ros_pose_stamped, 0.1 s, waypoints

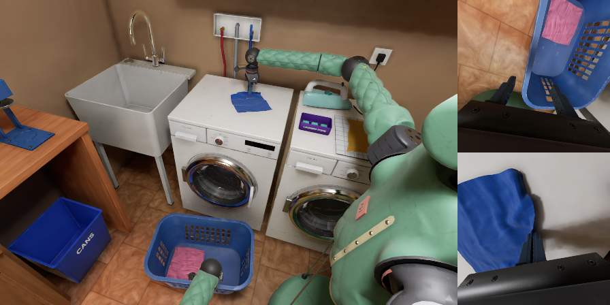R 709 -809 875, 0 1 -100, 53 -85 0, 2. L 544 61 390, 4 -19 -98, 27 -94 20, 71. Camera 365 422 1549, 26 -69 -68, -93 -38 3
right_pose: {position: {x: 0.7086, y: -0.8094, z: 0.8746}, orientation: {x: -0.961, y: -0.275, z: -0.001, w: 0.002}}
right_gripper: {position: 0.0017}
left_pose: {position: {x: 0.5437, y: 0.0607, z: 0.3898}, orientation: {x: 0.986, y: 0.136, z: 0.006, w: 0.099}}
left_gripper: {position: 0.0710}

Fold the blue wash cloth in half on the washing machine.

right_pose: {position: {x: 0.7085, y: -0.8102, z: 0.8746}, orientation: {x: -0.961, y: -0.278, z: 0.002, w: 0.000}}
right_gripper: {position: 0.0147}
left_pose: {position: {x: 0.5437, y: 0.0606, z: 0.3898}, orientation: {x: 0.986, y: 0.132, z: 0.006, w: 0.099}}
